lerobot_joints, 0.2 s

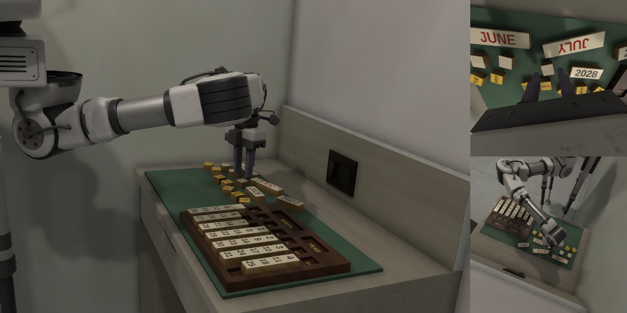R joints 40 104 -91 106 103 -85 47, 710 118 56, 0 0 -100, 32 -95 0, 34. Torso joints 520. Camera 240 -971 437, 36 89 -28, 93 -36 5
{"j1.pos": 39.8, "j2.pos": 104.2, "j3.pos": -91.0, "j4.pos": 106.3, "j5.pos": 103.4, "j6.pos": -84.9, "j7.pos": 47.5, "grip.pos": 31, "t1.pos": 520.2}

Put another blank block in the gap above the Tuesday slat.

{"j1.pos": 39.8, "j2.pos": 103.4, "j3.pos": -91.7, "j4.pos": 106.6, "j5.pos": 102.4, "j6.pos": -84.3, "j7.pos": 47.7, "grip.pos": 31, "t1.pos": 520.2}
